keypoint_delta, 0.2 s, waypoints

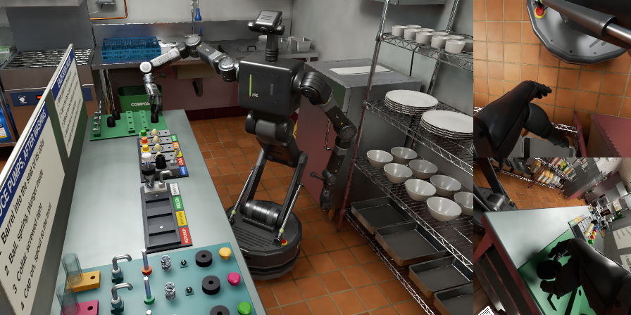R -449 766 1870, -17 97 -14, 64 0 -77, 50, tips 15 14 125, 24 80 125, 6 79 126, -10 40 66, -21 39 60. L 564 1276 1732, 37 68 63, 35 -73 59, 96, tips 15 12 123, 21 -106 124, 4 -106 125, -13 -107 122, -28 -104 102. Base. Camera 1705, 1 50 87, 100 -2 0

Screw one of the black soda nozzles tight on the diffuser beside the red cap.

R500500500511501487489501514t500512500i500491500m500491500r500500500l500500500 L500500500500500500500500500
